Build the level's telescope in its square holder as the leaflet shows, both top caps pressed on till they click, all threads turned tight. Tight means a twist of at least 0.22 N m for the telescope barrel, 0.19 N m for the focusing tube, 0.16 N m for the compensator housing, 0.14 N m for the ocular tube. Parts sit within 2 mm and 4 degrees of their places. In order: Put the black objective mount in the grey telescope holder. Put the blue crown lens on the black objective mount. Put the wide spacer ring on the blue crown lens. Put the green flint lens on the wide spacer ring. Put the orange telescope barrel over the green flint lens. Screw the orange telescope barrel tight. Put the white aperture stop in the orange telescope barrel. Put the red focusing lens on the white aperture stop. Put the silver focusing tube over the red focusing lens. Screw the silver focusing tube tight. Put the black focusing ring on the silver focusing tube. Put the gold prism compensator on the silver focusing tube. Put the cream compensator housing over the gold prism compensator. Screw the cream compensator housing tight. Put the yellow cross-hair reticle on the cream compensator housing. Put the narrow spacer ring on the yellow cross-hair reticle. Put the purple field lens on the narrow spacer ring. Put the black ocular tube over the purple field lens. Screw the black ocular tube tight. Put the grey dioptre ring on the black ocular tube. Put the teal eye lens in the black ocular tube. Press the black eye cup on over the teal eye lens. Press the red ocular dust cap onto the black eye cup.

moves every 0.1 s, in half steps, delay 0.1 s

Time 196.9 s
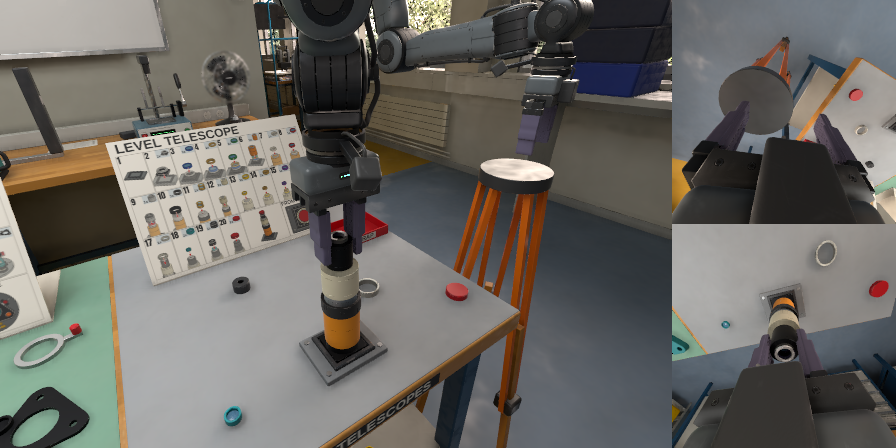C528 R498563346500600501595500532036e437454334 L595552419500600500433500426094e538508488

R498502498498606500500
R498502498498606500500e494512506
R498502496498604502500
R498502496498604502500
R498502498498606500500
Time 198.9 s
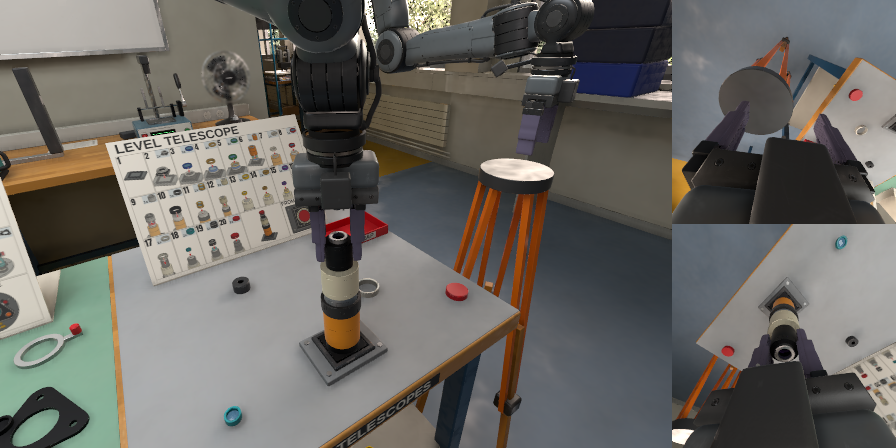C528 R498563346500600500400500499036e430467340 L595552419500600500433500426094e538508488

hold
R498502498500500500510
hold
hold
hold
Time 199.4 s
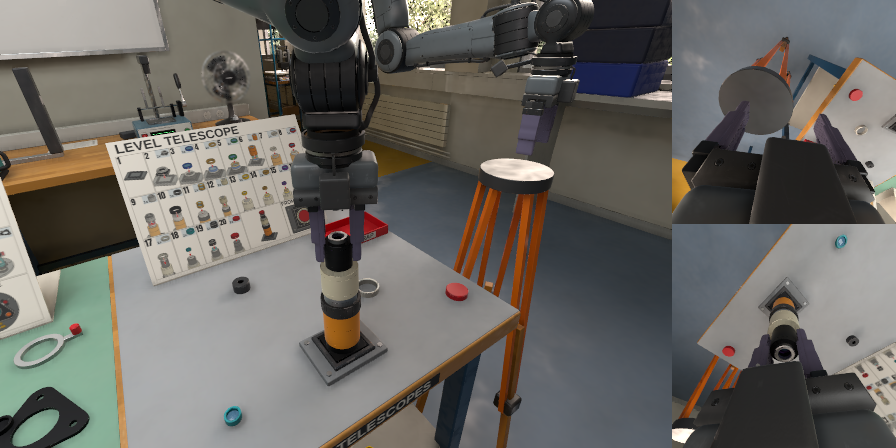C528 R498563346500600500400500500036e430467340 L595552419500600500433500426094e538508488

hold
hold
R502498502498496500500
R502498502500482500500
R502500502500464500500
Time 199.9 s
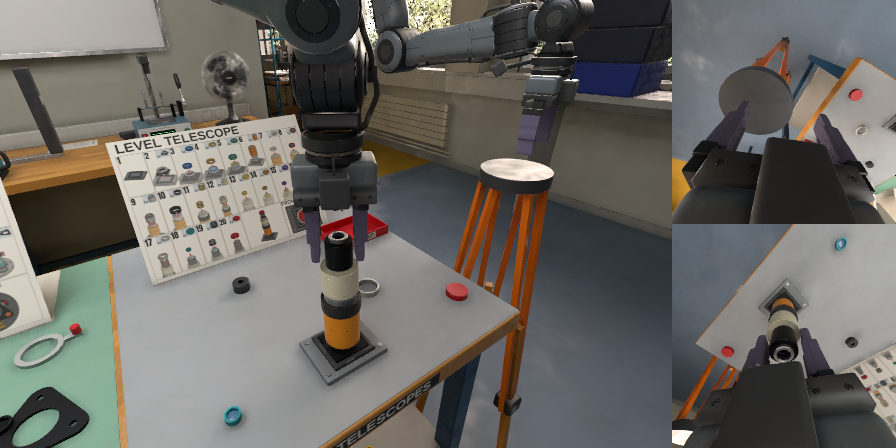C528 R498563346500600500400500497046e430467340 L595552419500600500433500426094e538508488

R502500500500436500500
R500500500500410500500
R500500498500400500500
R500500500500398500500
R500500500500398502500e509482491
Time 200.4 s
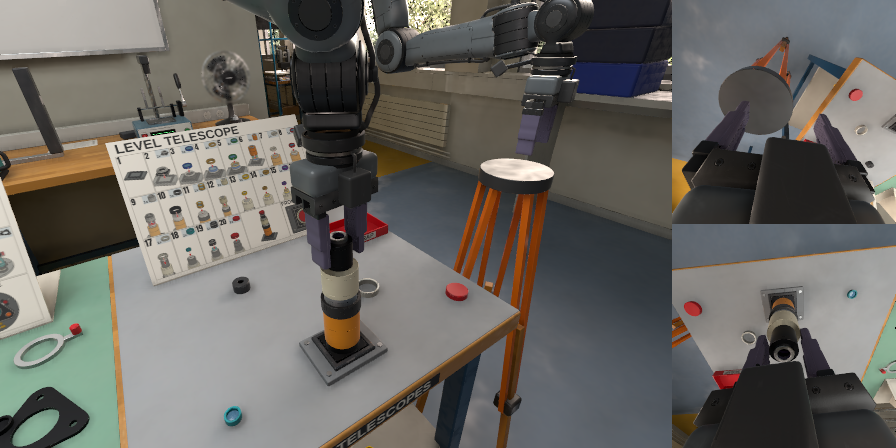C528 R498563346500600500428500431046e431465339 L595552419500600500433500426094e538508488

R500500500500398502500
R500498500500398500500
R498500502500398500500
R500500500500398500500
R502500500500398500500e511482491
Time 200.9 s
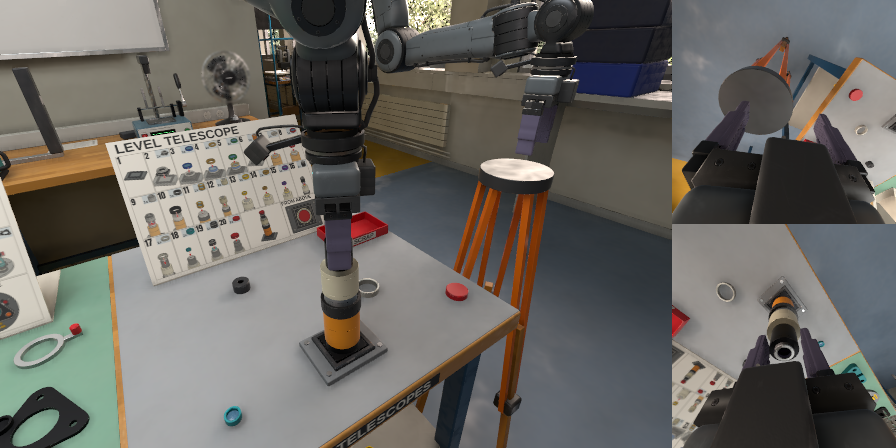C528 R498563346500600500526500403046e433461337 L595552419500600500433500426094e538508488

R500500500500398500500
R500500500500398500500
R500500500500398502500
R500500500500398502500
R500500500500398500500
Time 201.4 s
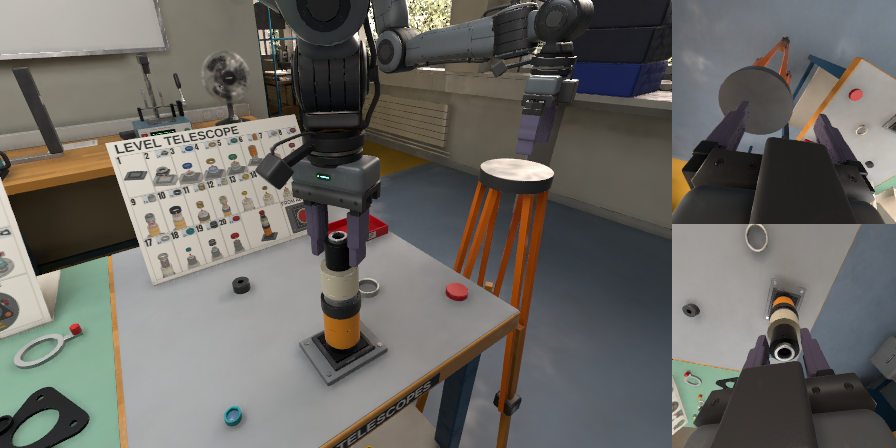C528 R498563346499600499594500467046e435457335 L595552419500600500433500426094e538508488

R500500500500398500500
R500500500500398500500e512482493
R502500500502398500500
R500500500500398500500
R498500500500398500500
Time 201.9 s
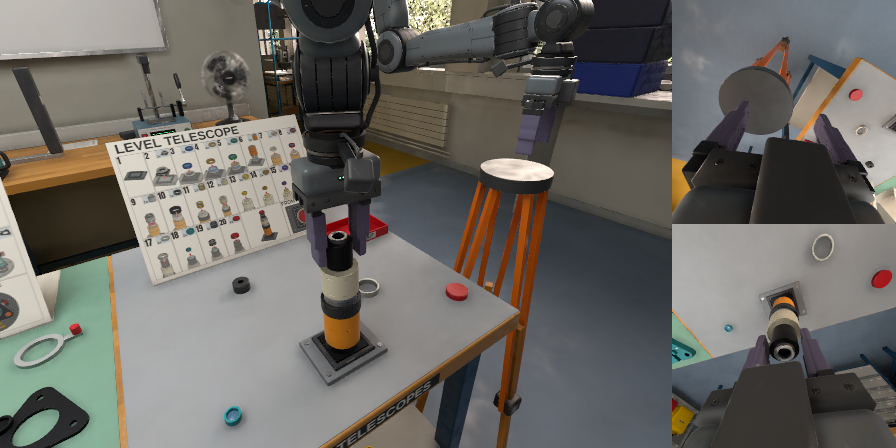C528 R498563346500600500586500551046e437453334 L595552419500600500433500426094e538509488

R498500500500398500500
R500498498500406500500e514482495
R500500500500440500500
hold
hold
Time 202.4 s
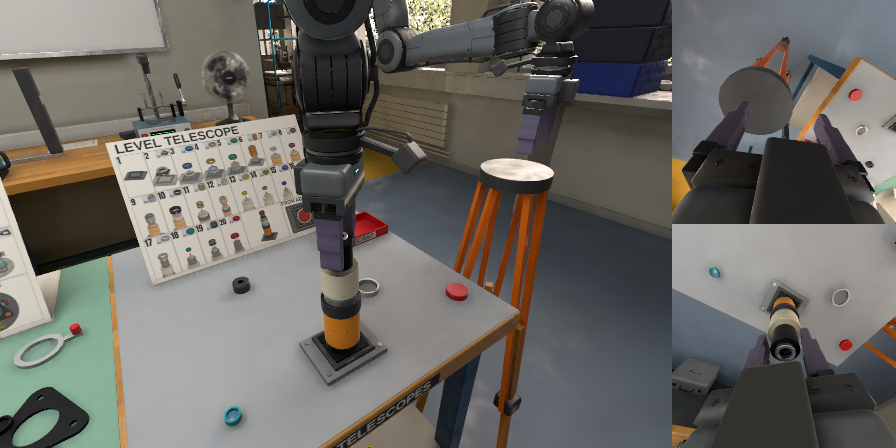C528 R498563346500600500527500596046e440450333 L595552419500600500433500426094e538508488

R500500500500500500480
hold
hold
hold
hold
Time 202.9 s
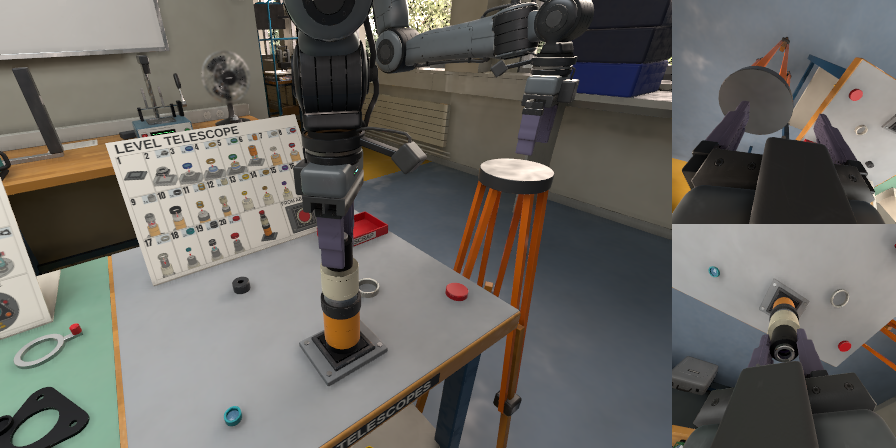C528 R498563346500600500527500596036e440450333 L595552419500600500433500426094e538508488

hold
R500500500500504500500
R500500500500518500500
R500502500500536500500
R500502498500568500500
R500502498500596500500
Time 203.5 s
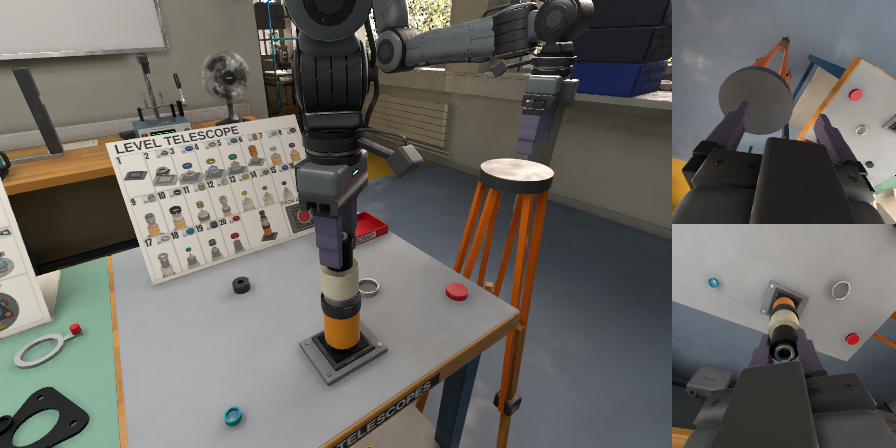C528 R498563346500600500546500589036e439450333 L595552419500600500433500426094e538508488

R500502500500608500500
R500502500500610500500
R500502498498610500500e492510503
R500502498498610500500
R500502498498610500500
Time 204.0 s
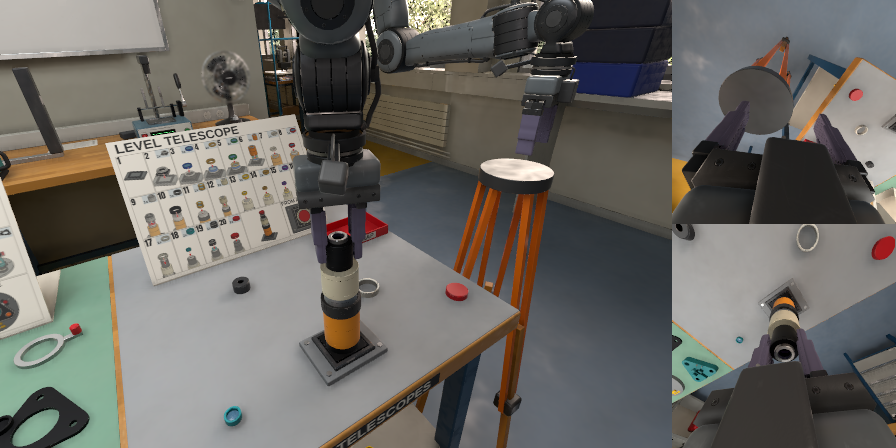C528 R498563346499600500600501508036e437455334 L595552419500600500433500426094e538508488

R500500498498610498500
R500500498498610498500
R500500498498610500500
R500500498498610500500e494512506
R498500498498610500500
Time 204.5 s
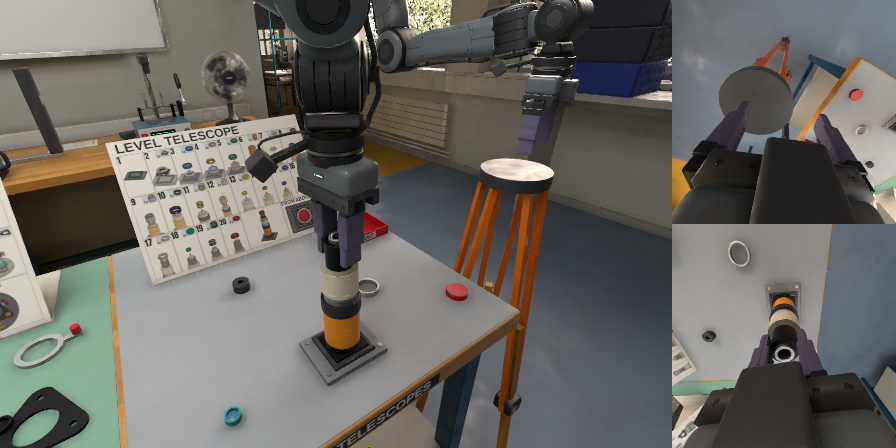C528 R498563346500600500557500418036e434459336 L595552419500600500433500426094e538508488

R498500498498610500500
R498500498498610500500
R498500498498610500500e496512506
R498500498498610500500
R498500498498610502500
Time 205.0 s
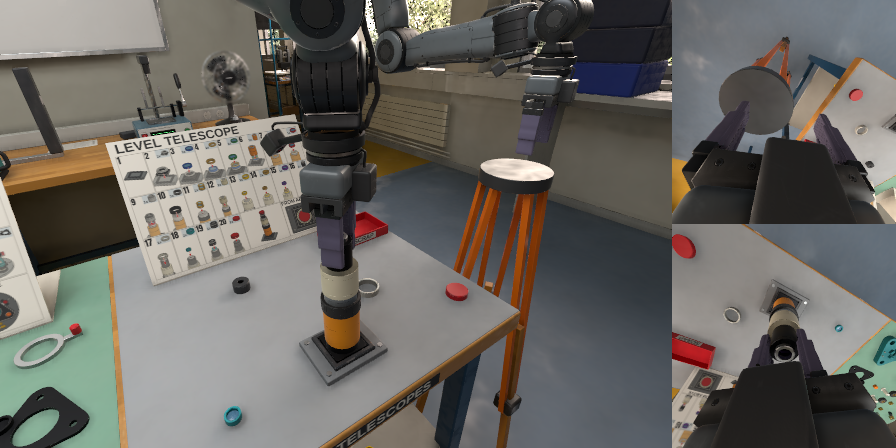C528 R498563346500600500448500415036e431464338 L595552419500600500433500426094e538509488

R498500498498610502500
R498500500498608500500
R498500500498602500500e498510506
R500500498500564502500
R500500498500522502500
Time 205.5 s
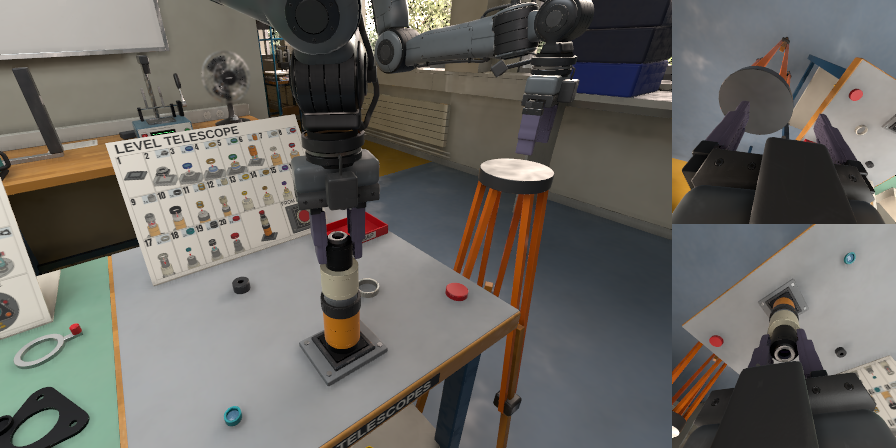C528 R498564346500600500401500487036e430467340 L595552419500600500433500426094e538508488

hold
hold
R498500500500500502510
hold
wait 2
R500500500
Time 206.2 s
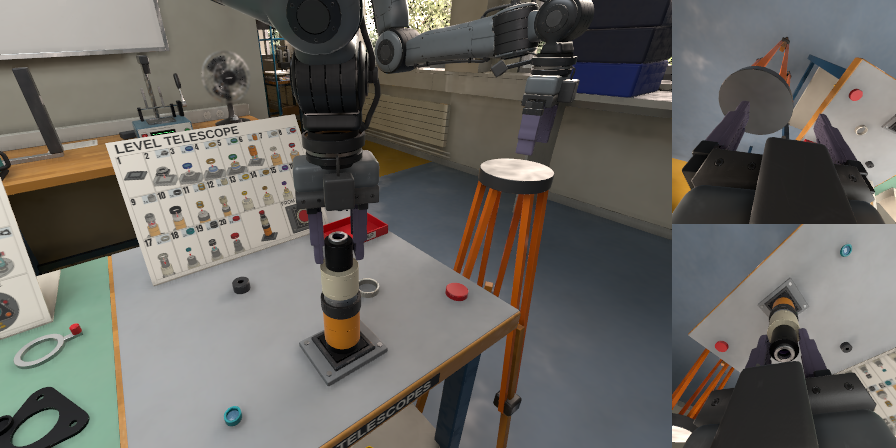C528 R498564346500600500401500489046e430467340 L595552419500600500433500426094e538508488

hold
R500500500500498500500
R500500500500484500500
R500500500500464500500
R500500500500432500500
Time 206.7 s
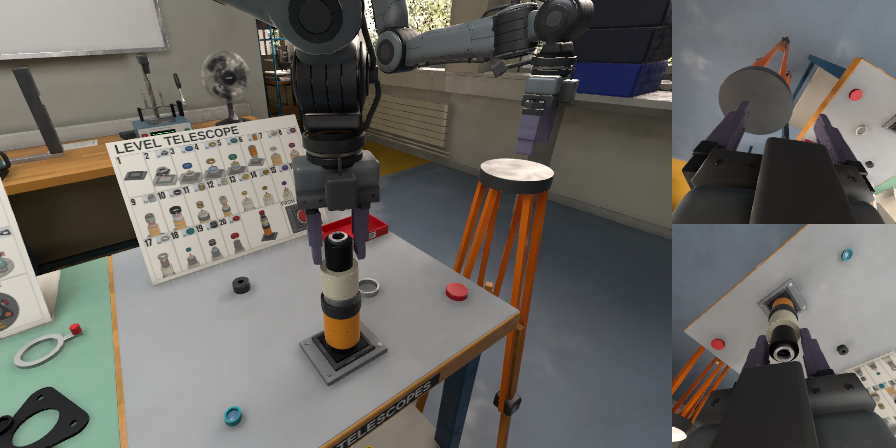C528 R498564346500600500402500480046e430467340 L595552419500600500433500426094e538508488

R500500500500406500500
R500500500500394500500
R500500500500392500500e507482490
R500500500500392500500
R502498500500392500500
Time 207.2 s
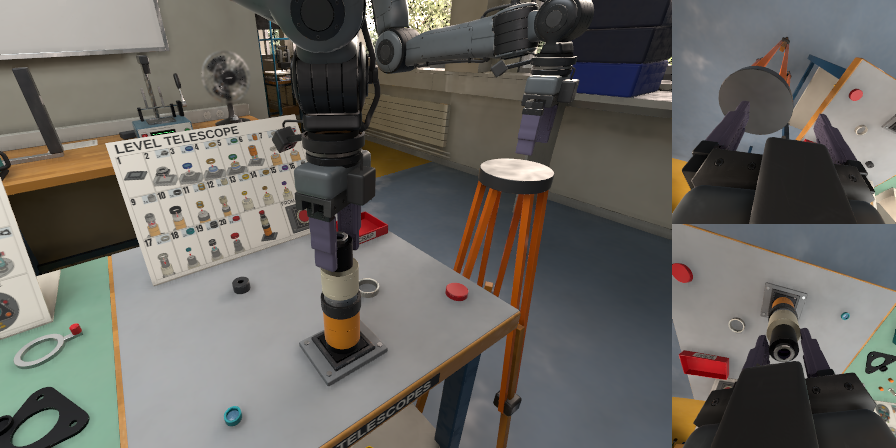C528 R498564346500600500465500406046e432463338 L595552419500600500433500426094e538508488

R500500500500392500500
R500500500500392500500
R500500500500392502500e511482491
R500500500500392502500
R502500500500394500500
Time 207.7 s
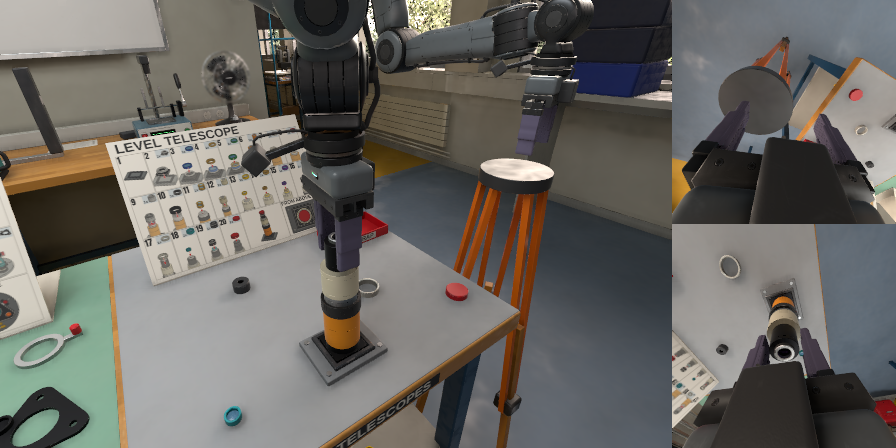C528 R498563346500600499562500422046e434459336 L595552419500600500433500426094e538509488

R500500502500394500500
R500500500500392500500
R500500500500392500500e510480493
R500500500500392500500
R500500500500392500500
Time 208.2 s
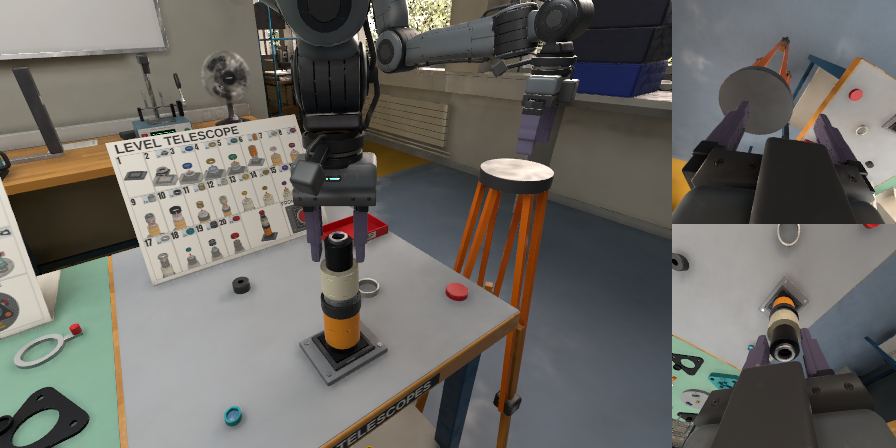C528 R498564346500600500599500512046e436455334 L595552419500600500433500426094e538508488

R498500500500392502500
R500498500500392502500
R502500500500394500500
R500500500502400500500e512484495
R498500500500438500500
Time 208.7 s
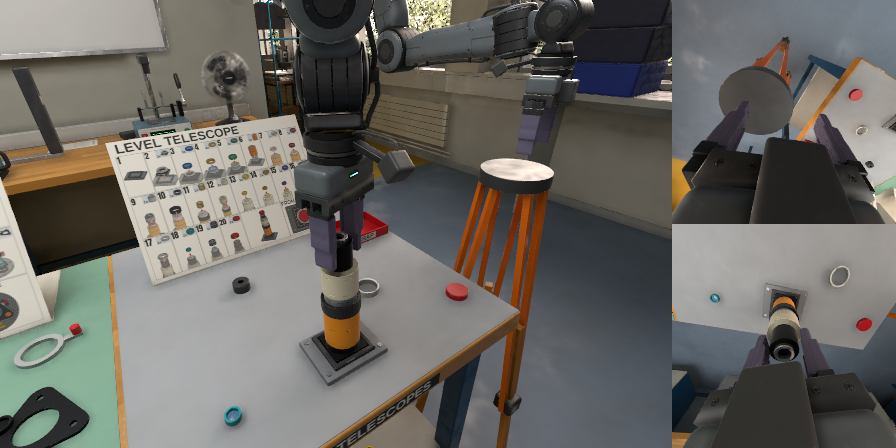C528 R498564346500600500543500590046e439451333 L595552419500600500433500426094e538508488

R500500498500480500500
hold
R500500500500500500480
hold
hold
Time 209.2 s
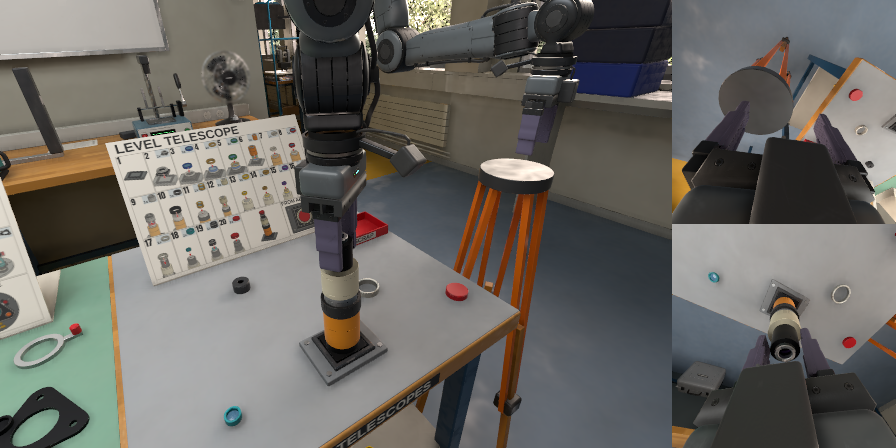C528 R498564346500600500534500594040e440450333 L595552419500600500433500426094e538508488

hold
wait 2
R500500500500502500500
R500500500500516500500
R500502500500536500500
R500502500500568500500
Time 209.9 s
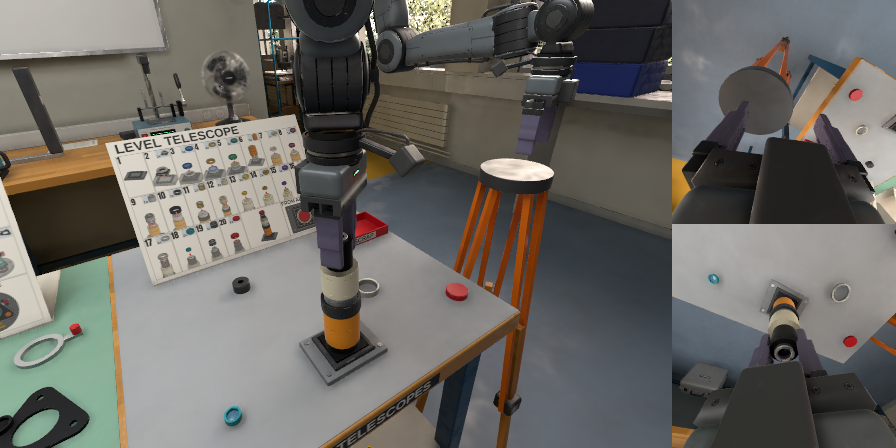C528 R498564346500600499539501592036e439451333 L595552419500600500433500426094e538508488

R500502500500596500500
R500502500500608500500e490512503
R500502500500610498500
R500502500500610498500
R500502500500610500500
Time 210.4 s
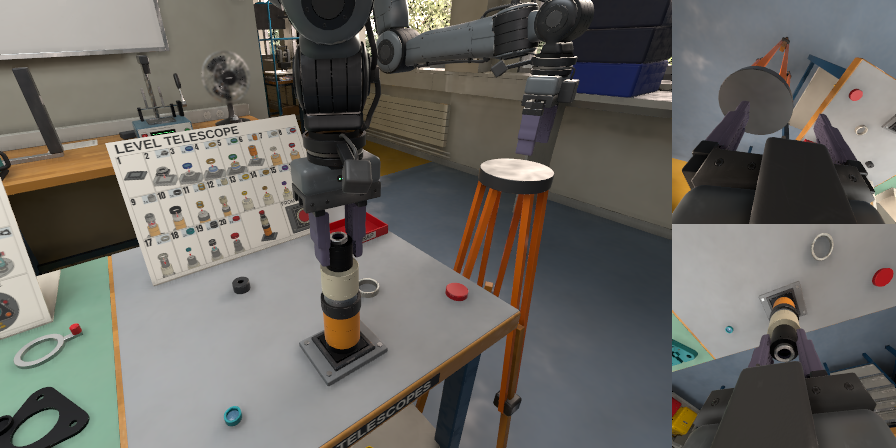C528 R498564346500600500598500521036e436455335 L595552419500600500433500426094e538509488

R500502498500610500500
R500502498498610500500e492512505
R500502500498610500500
R500502498498612500500
R500502498498610500500
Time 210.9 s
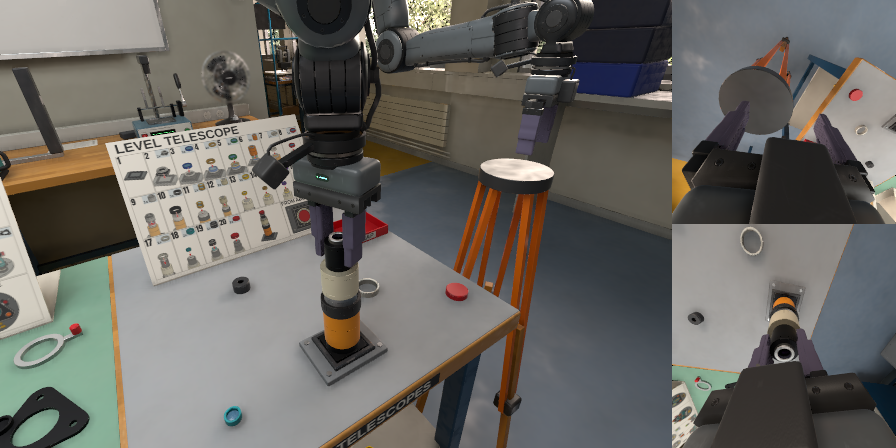C528 R498564346499600500575501434036e435459336 L595552419500600500433500426094e538508488

R500502498498610500500e492512505
R500502498498610500500
R500502498498610500500
R500502498498610500500
R500500498498610500500
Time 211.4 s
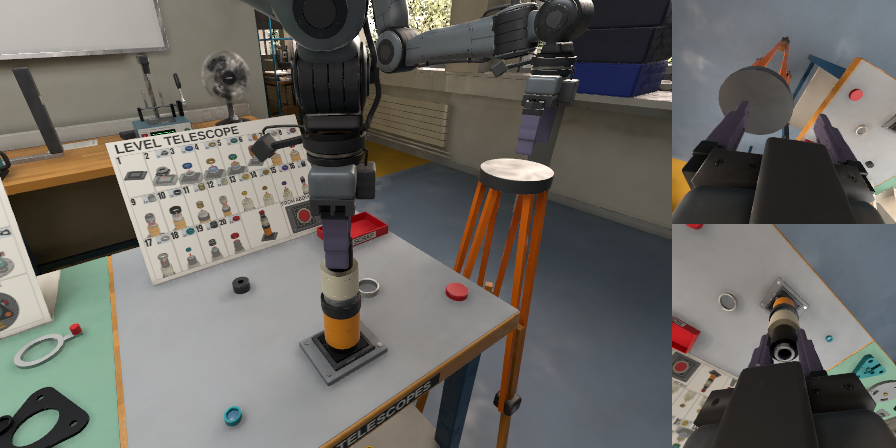C528 R498564346500600500470500405036e432464338 L595552419500600500433500426094e538508488

R500500498498610500500e496510506
R500500498498608500500
R500500498498610500500
R498500500498602500500
R498500498500564500500
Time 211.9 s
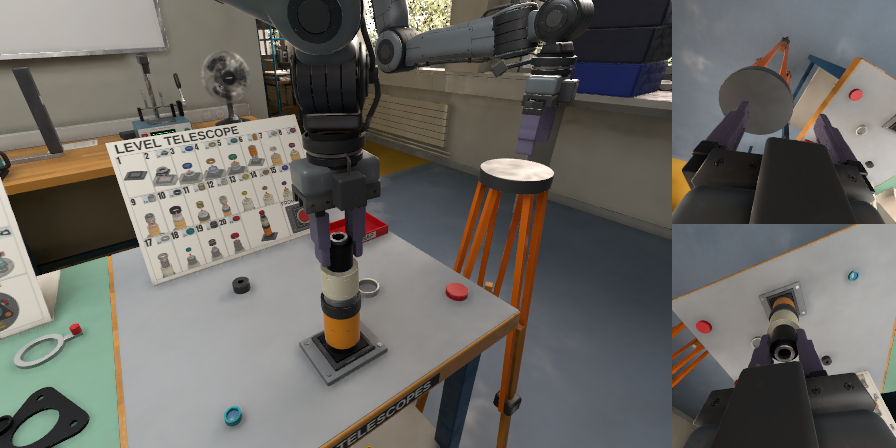C528 R498564346500600500405500468036e430467340 L595552419500600500433500426094e538508488

hold
hold
R500500500498500502500
hold
hold
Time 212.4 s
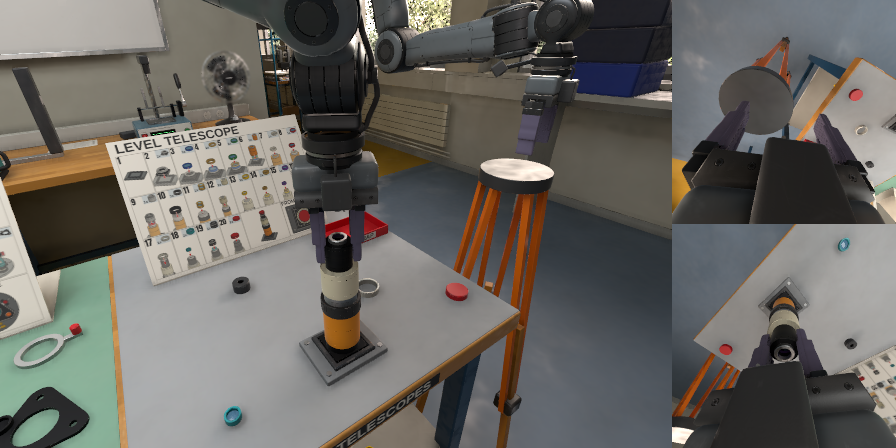C528 R498564346500600500400500495036e430468341 L595552419500600500433500426094e538508488

R498500498500500500510
hold
hold
hold
R502500500500498502500
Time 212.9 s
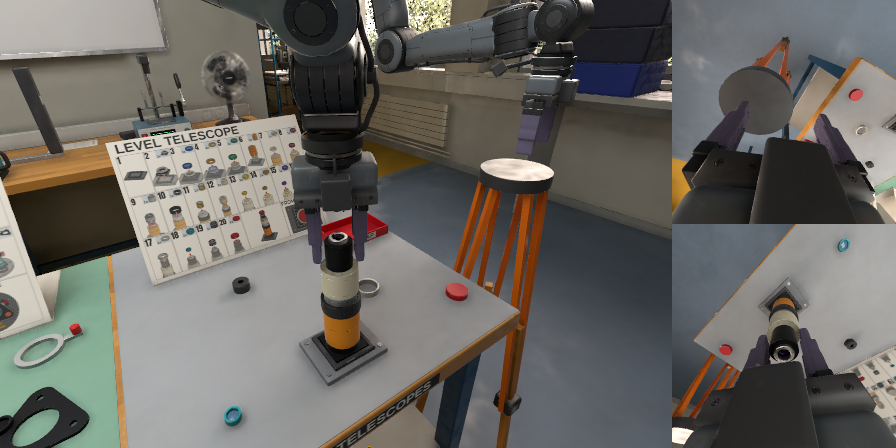C528 R498564345500600500400500496046e429468341 L595552419500600500433500426094e538508488

R502500502500484500500
R500500502500464500500
R498500500500432500500e506486492
R500500500500404500500
R502500498500392500500
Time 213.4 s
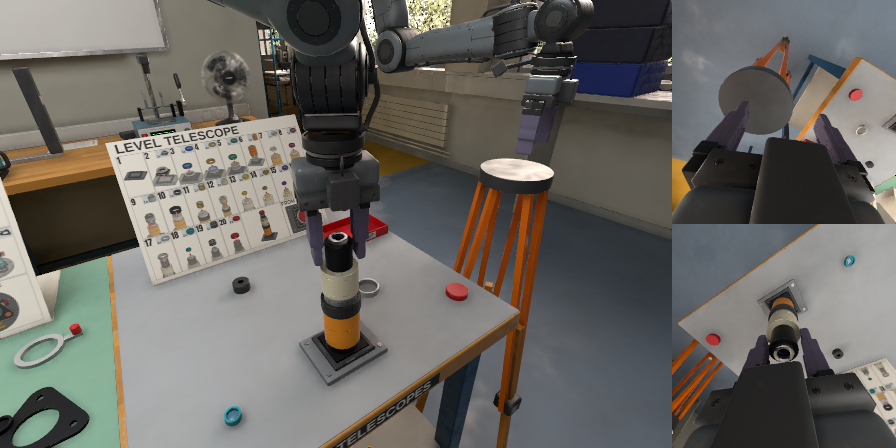C528 R498564346500600500406500467046e430466340 L595552419500600500433500426094e538508488

R500502500500390500500
R500500500500392500500
R500498500500390500500e509482491
R500500500500390500500
R500500500500390500500
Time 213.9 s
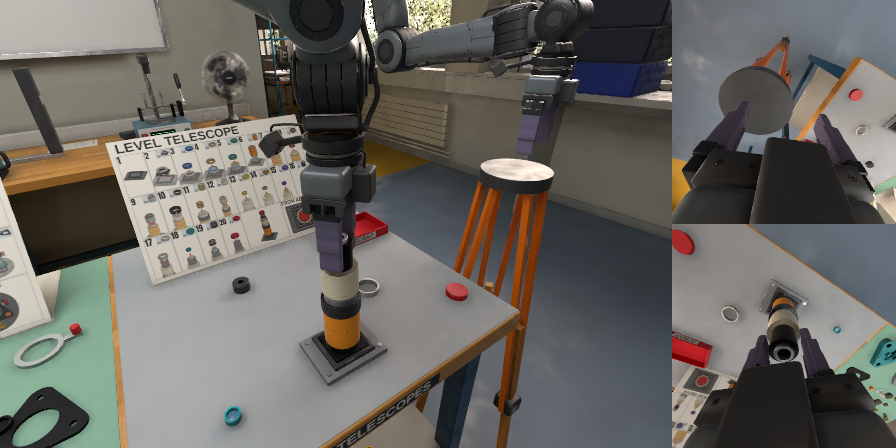C528 R498564346500600500491500400046e432462338 L595552419500600500433500426094e538508488

R500500502500390502500
R500500500500390500500
R502500498500392500500e511482491
R498500500500392500500
R502498500500390500500
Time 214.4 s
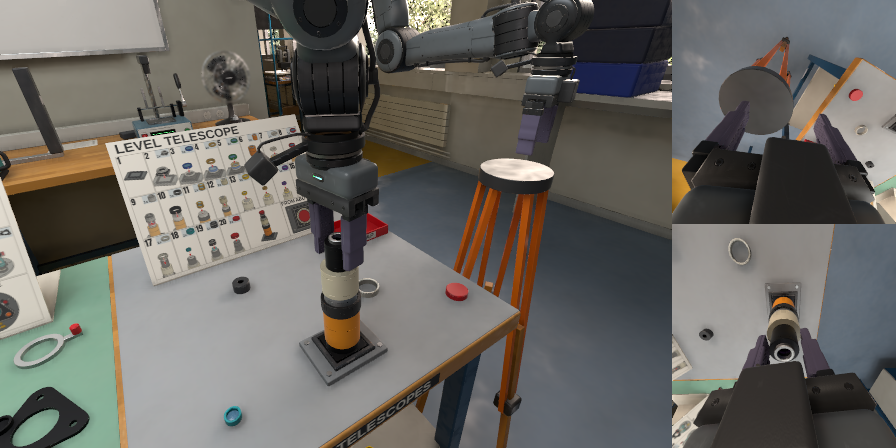C528 R498564346500600500581500441046e435458336 L595552419500600500433500426094e538508488

R500500500500390500500
R500500500500390500500
R498500502500390500500e512480493
R500500500500390500500
R502500498500390500500
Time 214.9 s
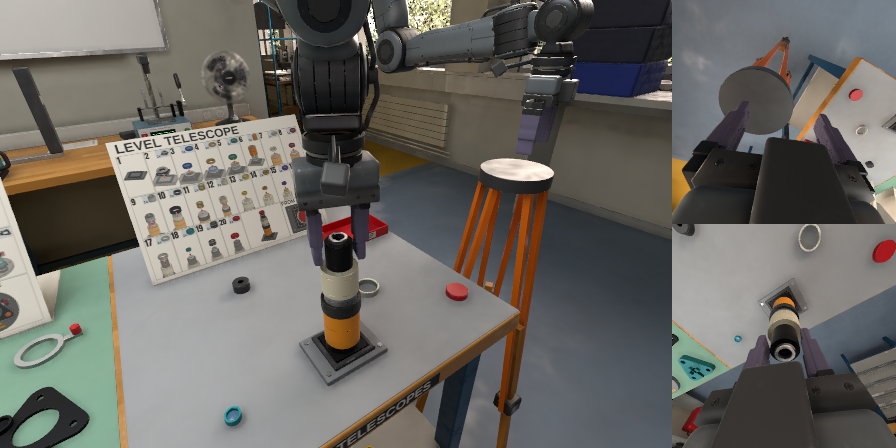C528 R498564346500600500595500531046e437454334 L595552419500600500433500426094e538508488

R500500500500392500500
R498500500500392500500
R500500500500390500500
R500500500500398500500e516478493
R500500500500436500500
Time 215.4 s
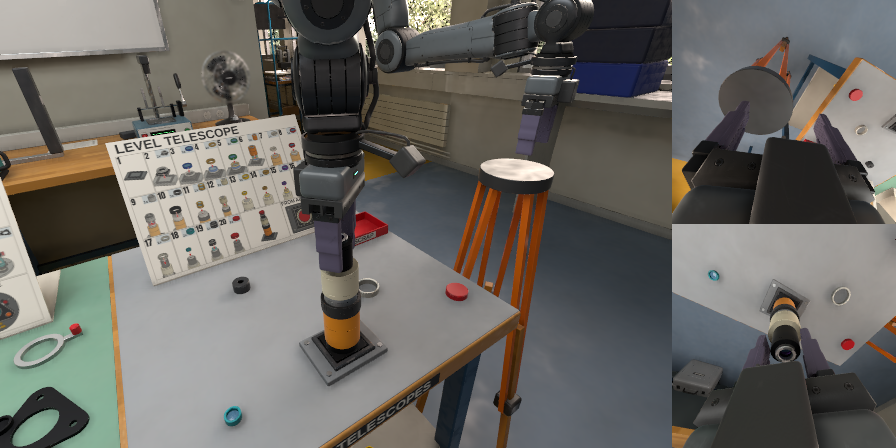C528 R498564346500600500512500599046e441449333 L595552419500600500433500426094e538508488

hold
hold
R500500502500500500480
hold
R500500500
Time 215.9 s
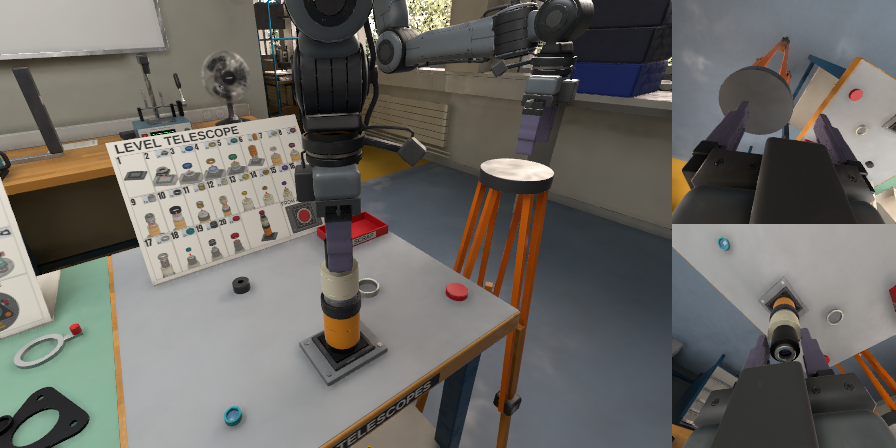C528 R498564346500600500493500600046e441448332 L595552419500600500433500426094e538509488

hold
hold
hold
R500500500500504500500
R500502500500518500500
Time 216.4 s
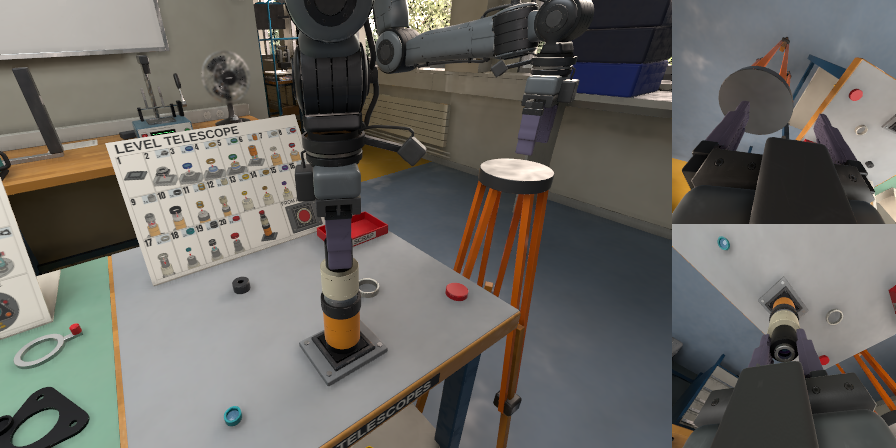C528 R498564346500600500493500600036e441448332 L595552419500600500433500426094e538509488

R500504500500536500500
R500504500500564500500
R500504500500590500500
R500504500500602500500
R500504500500606500500
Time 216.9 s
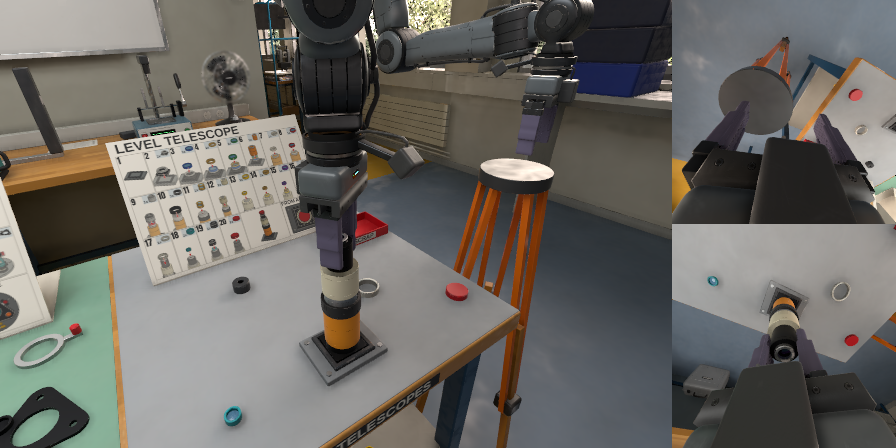C528 R498564346500600500556500583036e439452333 L595552419500600500433500426094e538509488

R500504500500606500500
R500504498500604500500
R500504498500604500500e492512505
R500504500498606500500
R500504500498606500500
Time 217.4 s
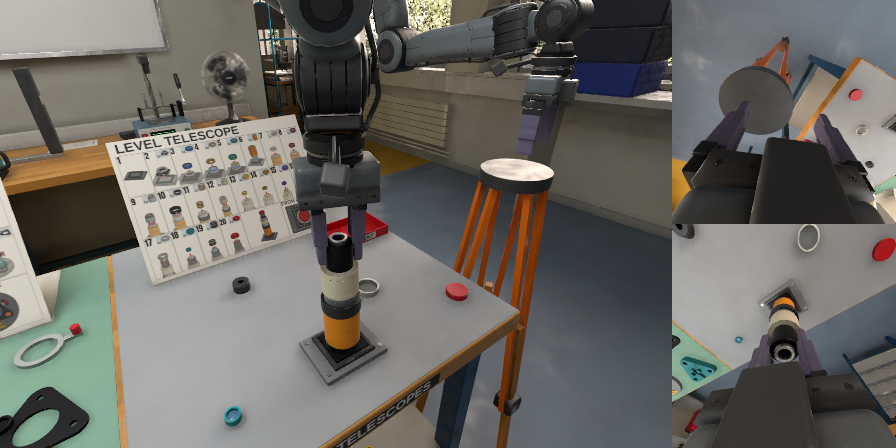C528 R498564346499600500600501499036e436456335 L595552419500600500433500426094e538508488

R500504498498604500500
R500504498500604500500
R498504498498606500500e492512505
R498504498498606500500
R498504498498606500500
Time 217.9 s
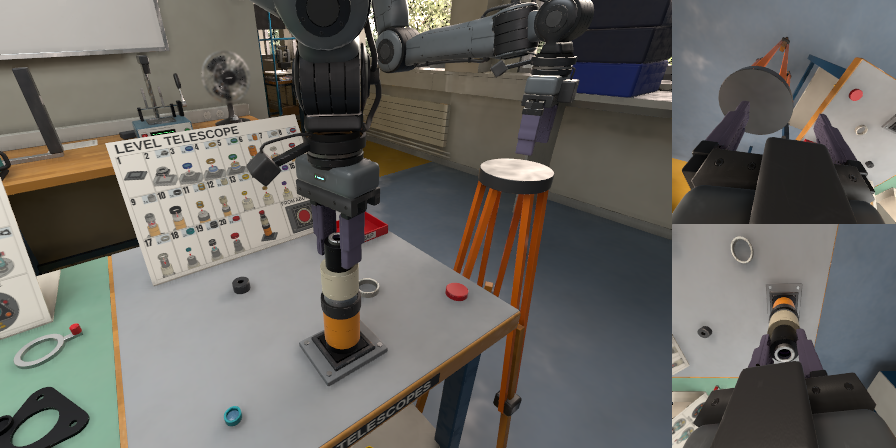C528 R498564346500600500563500422036e434459336 L595552419500600500433500426094e538508488

R500504498498606500500
R500504498498604500500
R498504498498604500500e496512506
R498504498498606500500
R498504498498606500500
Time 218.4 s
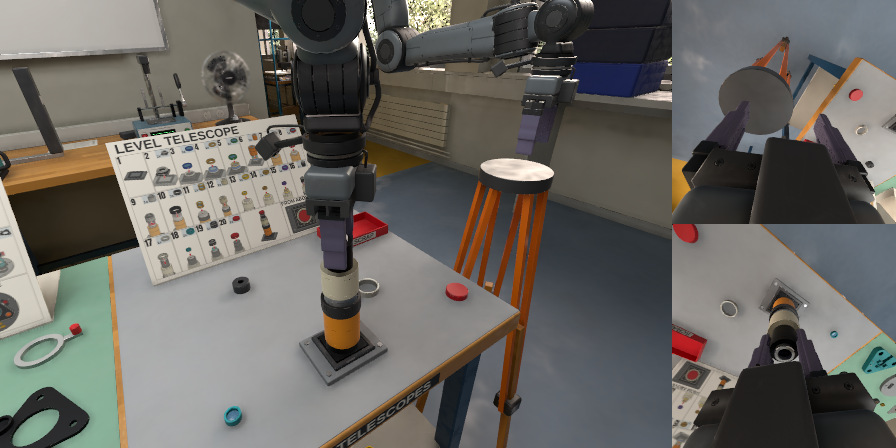C528 R498564346500600500460500408036e432464339 L595552419500600500433500426094e538508488

R498504500498602500500
R498504500498586500500
R498504498498566502500
R500504498500540502500
R498504498500518500500
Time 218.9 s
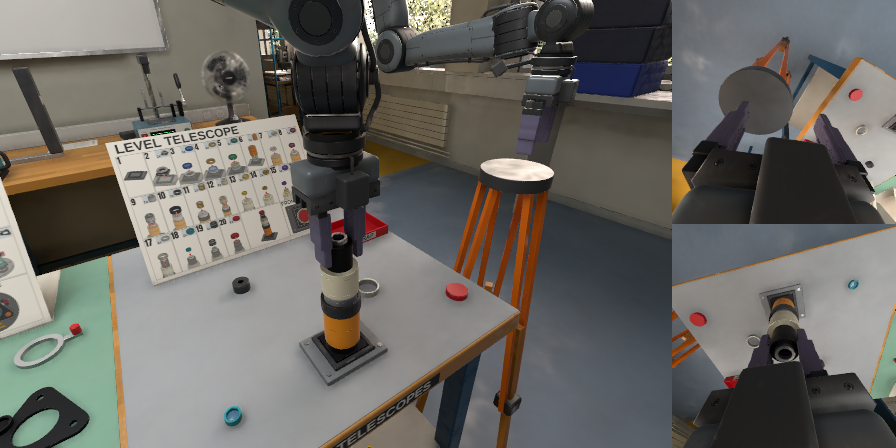C528 R498564346500600500412500453037e431467340 L595552419500600500433500426094e538508488

hold
hold
R498504502500502500511
hold
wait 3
R500502500
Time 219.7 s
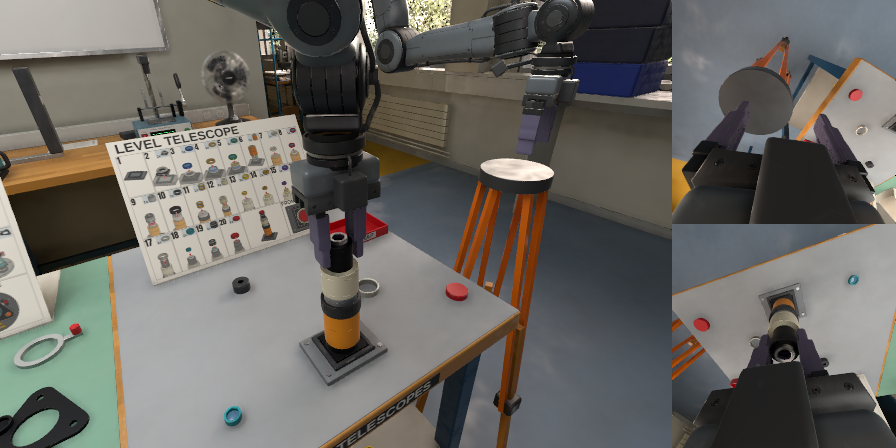C528 R498564346500600500411500454044e430467340 L595552419500600500433500426094e538508488

R502496498500502500500
R500484500e503486492
R500466502e499482490
R504444506e497480490
R507430518500500500503e505470486
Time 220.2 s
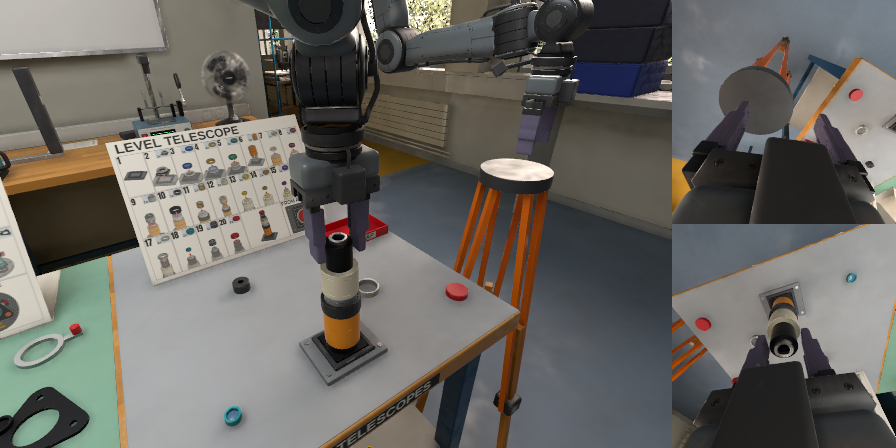C528 R498559346500600500411500455047e430464339 L595552419500600500433500426094e538509488

R515440541e523464481
R524462566500500500506e545464481
R531490586e561480488
R532514592502500502504e568510502
R530542588e559548522
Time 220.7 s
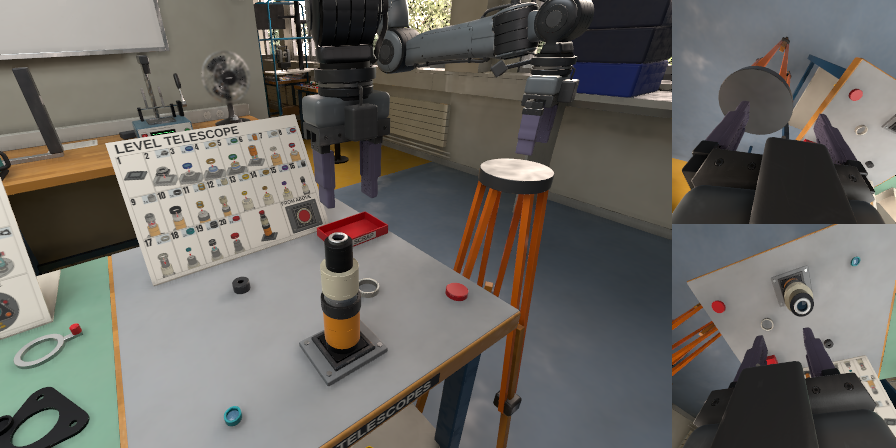C528 R503548359500600499411500455053e438457335 L595552419500600500433500426094e538508488

R529562580500500500503e542574537
R522578562e529574542
R515590545e522560537
R510598527e514546533
R505602514e508540531
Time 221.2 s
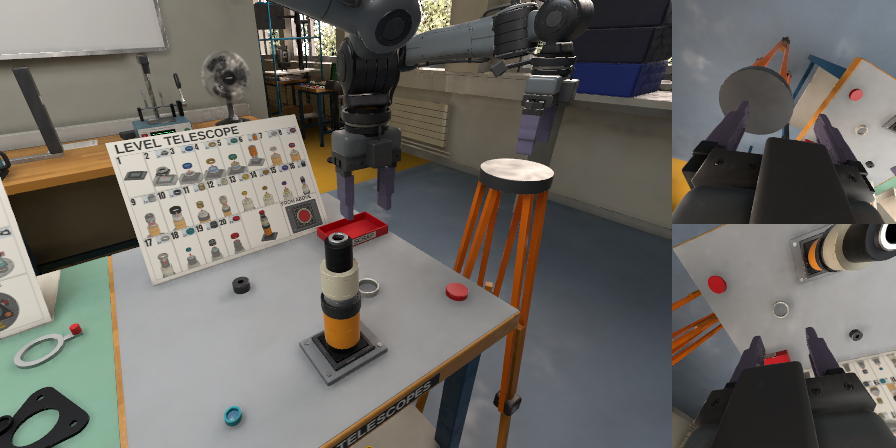C528 R510569379499600500410499455060e451475346 L595552419500600500433500426094e538508488

R502602504e506538528
R500600500e508536529
R500586500e508528527
R500566498
R498546496
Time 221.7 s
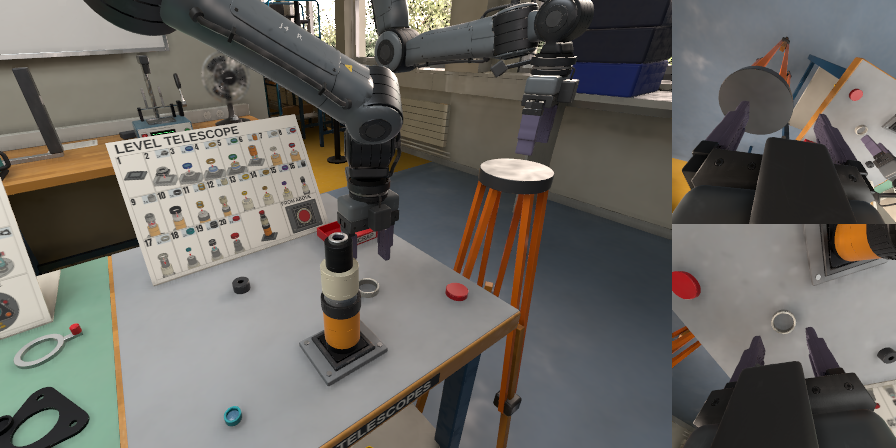C528 R510593381499600500410499455060e453483353 L595552419500600500433500426094e538508488

R500528498
R500512500
hold
hold
hold
